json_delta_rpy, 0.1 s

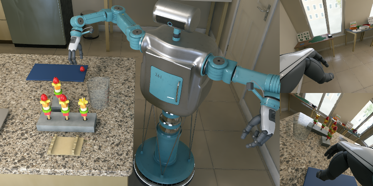R 280 -518 144, -4 14 -99, 97 24 0, 56, tips 15 11 125, 21 82 126, 4 83 126. L 456 509 291, 34 -37 -87, -73 -68 0, 14, tips 15 -27 124, 15 -67 125, 7 -44 74. Base. Camera 1206 553 991, -65 -44 -62, -58 81 4

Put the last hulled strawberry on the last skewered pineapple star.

{"right": {"position": {"x": -16.0, "y": -11.7, "z": -13.3}, "rotation": {"roll": -0.2, "pitch": 0.1, "yaw": 1.2}, "grip": 0.59}, "left": {"grip": 0.15}}
